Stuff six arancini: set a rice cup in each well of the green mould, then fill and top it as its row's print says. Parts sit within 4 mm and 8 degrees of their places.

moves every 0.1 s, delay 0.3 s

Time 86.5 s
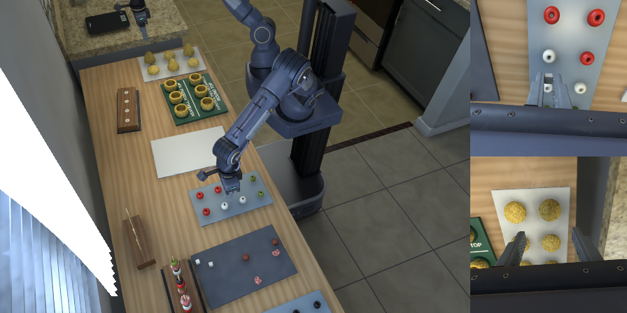C552 R395760636500600500465500594067e472691644 L495778432500600499473501596012e545679477

L488494555500514500500
L488495555500515500500
L488495555501515500500
L487496556501515500500
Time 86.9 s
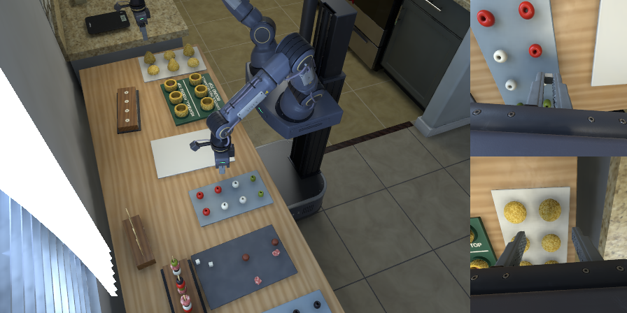C552 R395760636500600500465500594067e472691644 L489775456500600499494501600012e548673485

L487497555500514500500
L487497556500514500500
L487497556501514500500
L488497555501515500500
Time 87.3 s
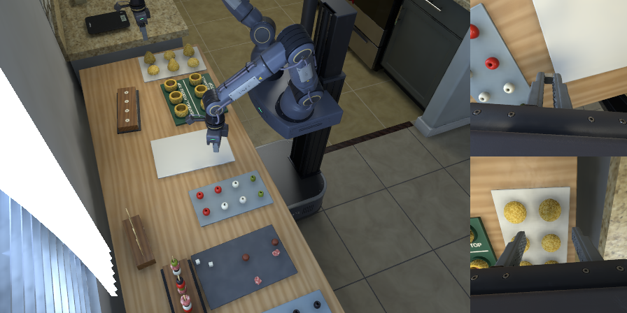C552 R395760636500600500465500594067e472691644 L483774479500600499516501599012e547670490

L487498556500515500500
L488498555500515500500
L488499556501515500500
L488499555501515500500
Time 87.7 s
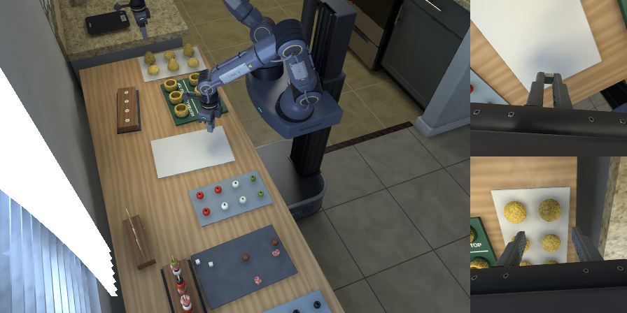C552 R395760636500600500465500594067e472691644 L477773503500600499536501593012e542670496

L487499554500514500500
L488500554500514500500
L487500556501515501500
L488500556501515501500
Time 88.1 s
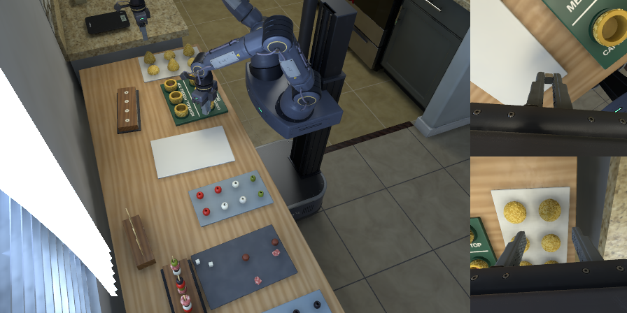C552 R395761636500600500465500594067e472691644 L472773526500600500555500583012e533671503

L488501555500514500500
L488502556500514500500
L487502555501515500500
L488503555501515501500
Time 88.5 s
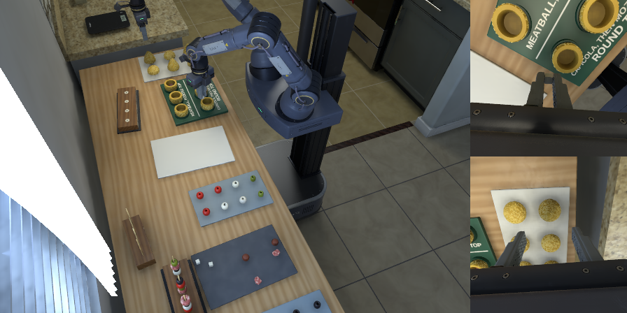C552 R395761636500600500465500594067e472691644 L466773550500600500572500569012e523675513

L488504555500515501500
L488505554500514500500
L488507551500514500500
L490509545501514501500
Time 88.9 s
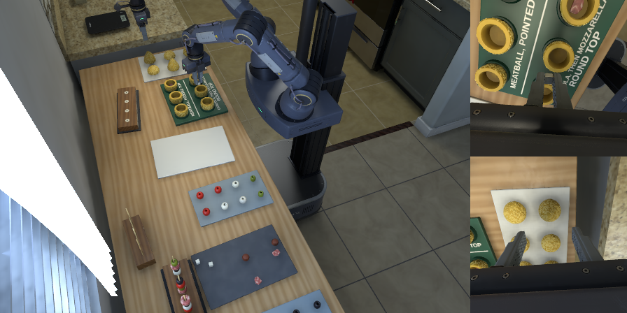C552 R394761636500600500465500594067e472691644 L460775573500600500585500552012e513681527

L494509531501509501500
L497508518
L499505508
hold
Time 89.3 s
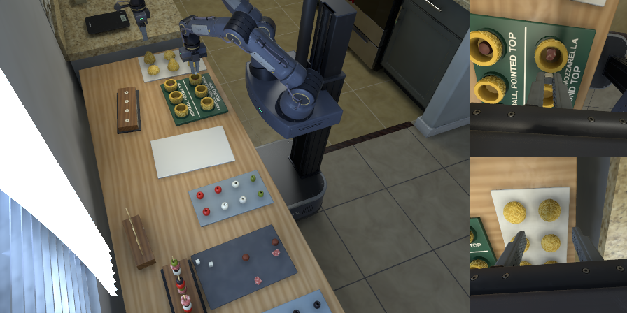C552 R394761636500600500465500594067e472691644 L456778592500600500593500536012e506690539

hold
hold
hold
hold
L502499498
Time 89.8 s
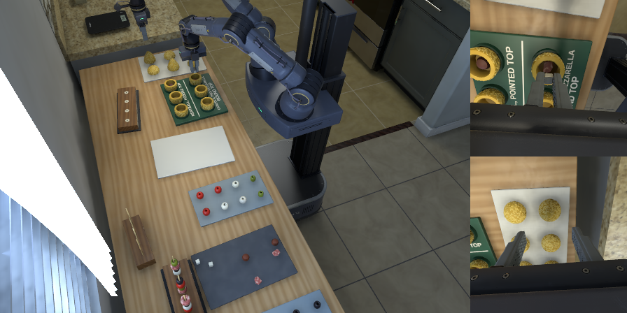C552 R394761636500600500465500594067e472691644 L455780594500600500593500536012e506692541

hold
hold
L501499499
hold
L501500499
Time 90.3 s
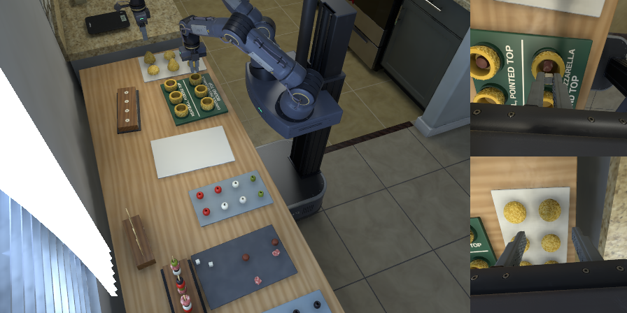C552 R394761636500600500465500594067e472691644 L455780594500600500593500536012e506691541

L501504499
L501509499
L501513500
L501514500
L502512499
L501507499500500500521
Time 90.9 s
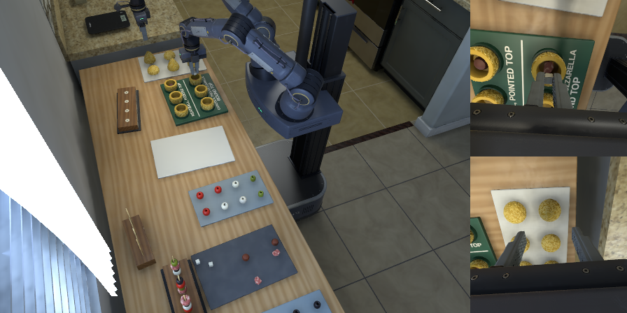C552 R394761636500600500465500594067e472691644 L455783594500600500593500536012e505693541

L501504499
hold
hold
L502499500
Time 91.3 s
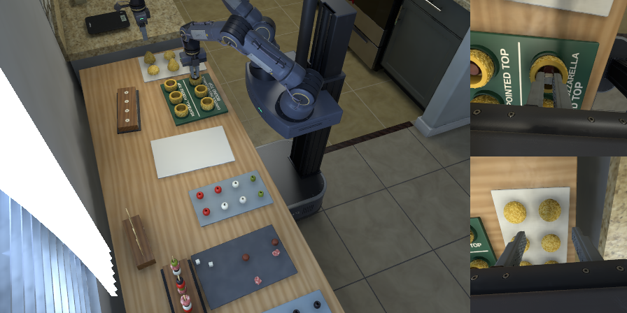C552 R394761636500600500465500594067e472691644 L455787594500600500593500536012e504695542

hold
hold
hold
L501492498
L503486495500499500500
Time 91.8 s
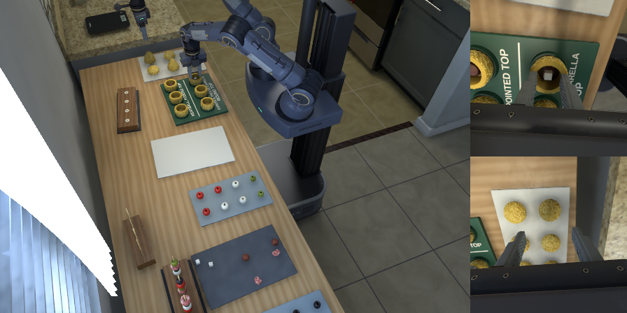C552 R394761636500600500465500594067e472691644 L455787594500600500593500536033e504694542

L508484482500493500500
L514486467500487500500
L518488455500484501500
L521491450500484500500
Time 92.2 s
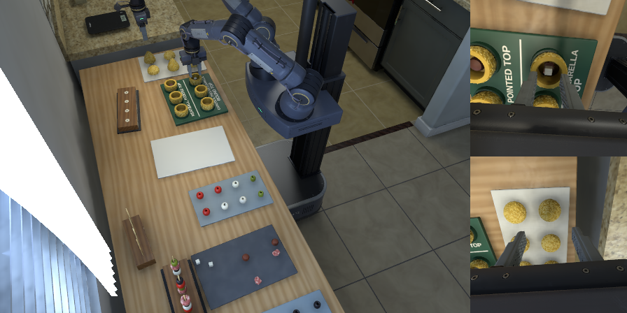C552 R394761636500600500465500594067e472691644 L457783591500600500592500539033e506691539

L522493448500484500500
L521494449500484500500
L521495448500484500500
L522496448500484499500
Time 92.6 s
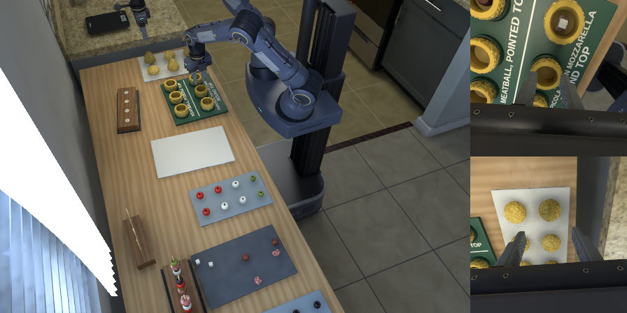C552 R395760636500600500465500594067e472691644 L464779571500600500580500560033e515680526

L522497448500484499500
L522497448499484500500
L522498447499483500500
L521498448500484500500
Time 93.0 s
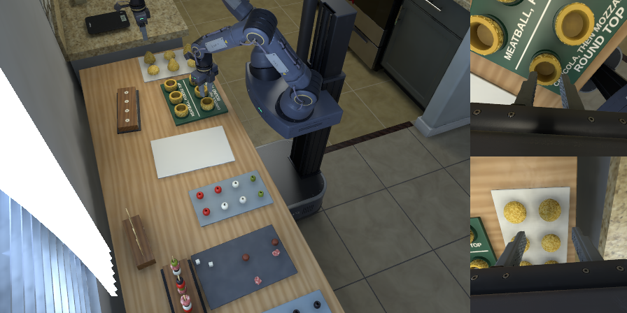C552 R395761636500600500465500594067e472691644 L473778549500600501564500577033e526673513

L521499448500484500500
L522499448500484500500
L522499448500484499500
L521499448499484499500
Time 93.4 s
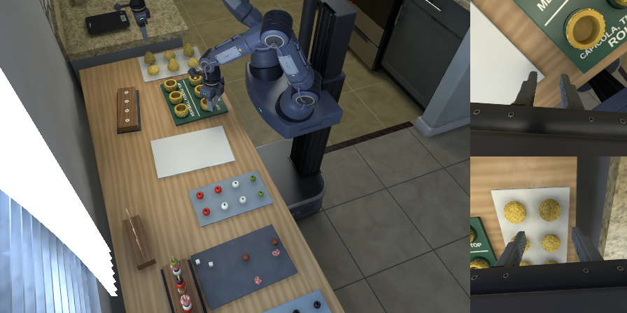C552 R395761636500600500465500594067e472691644 L481777527499600500544500590033e538668504

L521499448499484500500
L521499449500484500500
L522500449500484500500
L521501449500484500500
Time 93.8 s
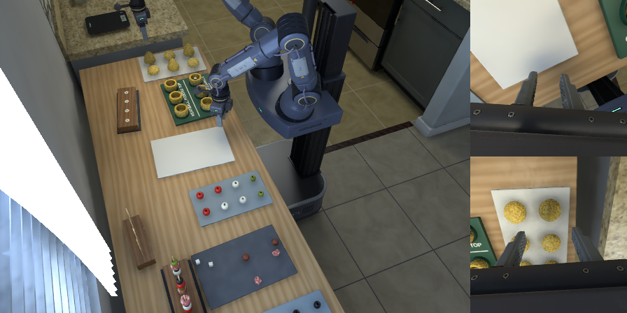C552 R394761636500600500465500594067e472691644 L490777505500600500521500598033e549667497

L521501449499484500500
L521500447499483500500
L521501448499484500500
L522502448500484500500
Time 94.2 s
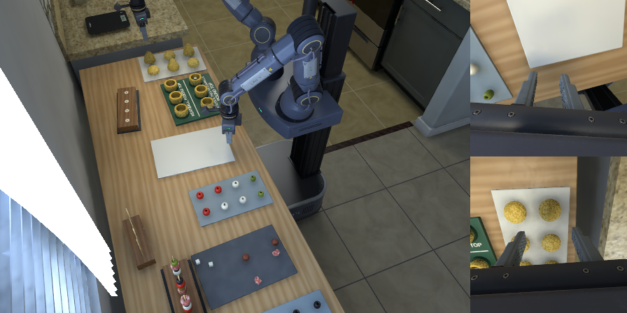C552 R395760636500600500465500594067e472691644 L499777483500600500497500600033e557667493

L521502449500484500500
L522502447500484500500
L521502449499484500500
L522503448499483500500
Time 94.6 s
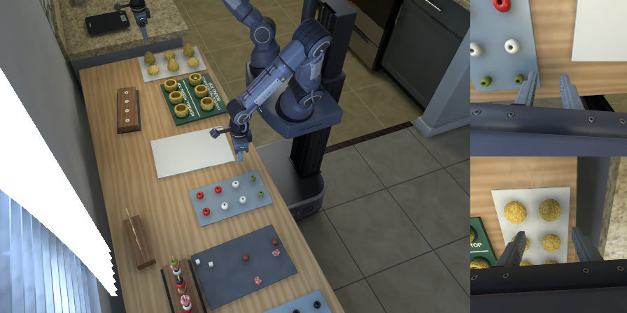C552 R395760636500600500465500594067e472691644 L507778461500600500474500596033e560668489

L521503449500484500500
L521504449500484500500
L521504448499484500500
L521505449499484500500
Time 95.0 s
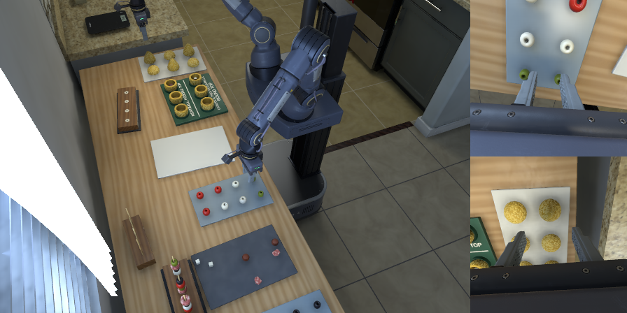C552 R395760636500600500465500594067e472691644 L516779440500600500452500588033e558671484

L521506450500484500500
L521507450500484500500
L521508450499484500500
L521510450499484500500
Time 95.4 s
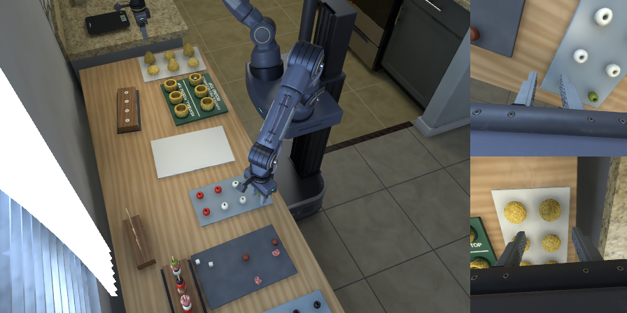C552 R395760636500600500465500594067e472691644 L525782418500600500432500574033e553678475

L518512455500484500500
L516514462500485500500
L511514475499491500500
L506512487
